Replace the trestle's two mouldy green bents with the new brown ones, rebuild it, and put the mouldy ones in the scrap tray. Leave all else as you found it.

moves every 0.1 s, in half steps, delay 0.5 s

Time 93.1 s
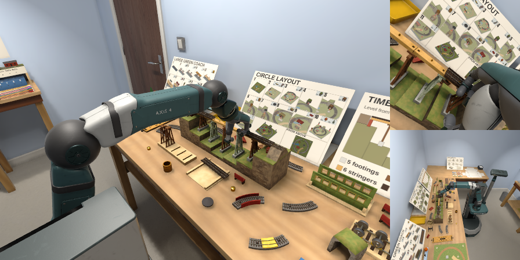C531 R535604406501600498582500557022t516521606i517572607m506543574e438558340

R500512500500500498500
hold
R500502500
R500500500500500500500
R500500500t501505500i501495500
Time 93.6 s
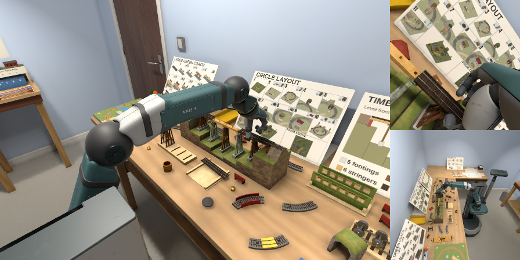C531 R547607408506599492577500563022t516521606i517572607m506543574e448563345

R500502500
R500506500i501495500
Rt500502500i500495500
Ri500495500
Rt500502500i500495500
Rt500499499i500499499
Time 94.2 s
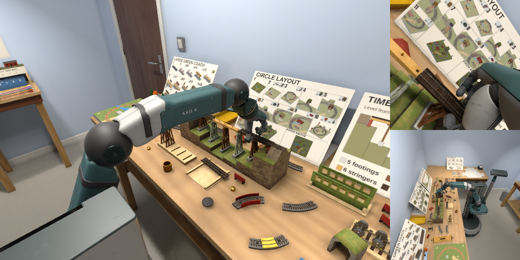C531 R547608408507599492577500564018t517523606i517570608m506543574e448563345

Rt500502499i500498499m500500498
Rt501504498i501496497m500500497
Ri501496498m500500497
Rt500505499i501494498m500500497
Rm500500497
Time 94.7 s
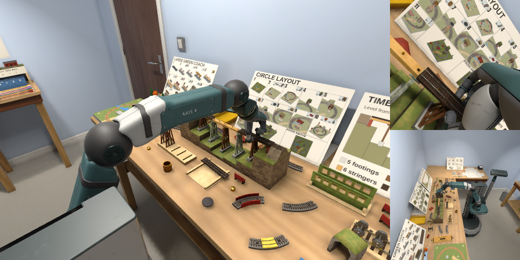C531 R547609408507599492577500564013t517526607i518564608m506543574e448563345

Rm500500497
Rm500500497
R500498500
R500494500m500500497
R500490500
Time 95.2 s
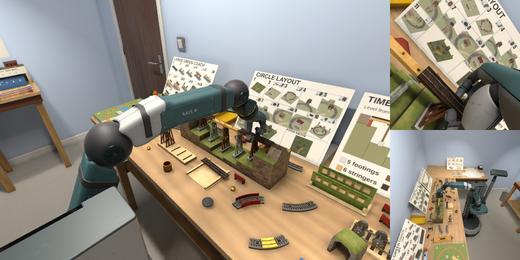C531 R547609408507599492577500564011t518528606i518564607m506543570e448563345

R500486500
R498480500t500504498m500501498
R496476499
R479476495
R457484492500498500500
